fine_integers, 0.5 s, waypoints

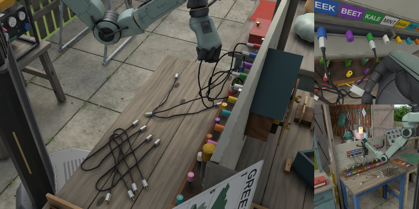R 627 -262 280, 3 20 -98, 7 -98 -20, 0, tips 22 45 129, 25 63 131, 8 53 77, -13 51 69. Base. Camera 163 -1175 980, 21 70 -68, 96 -29 0
62682,-26220,27964,-29410,-1021,-553,0,2172,4528,12880,2504,6273,13117,836,5349,7696,-1337,5127,6858,0,0,0

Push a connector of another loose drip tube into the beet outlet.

66613,-28928,27596,-29638,9116,-2599,50,2676,7379,10932,3123,3573,10920,837,5448,7589,-1337,5127,6758,-9,0,-4
